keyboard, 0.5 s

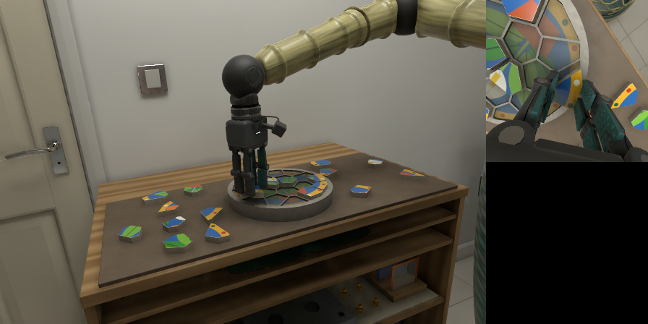R -1 260 662, 0 100 0, -62 0 -79, 35. Base. Camera 343, -2 30 95, 100 7 0

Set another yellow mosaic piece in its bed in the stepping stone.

> d8 f3 e4 x8
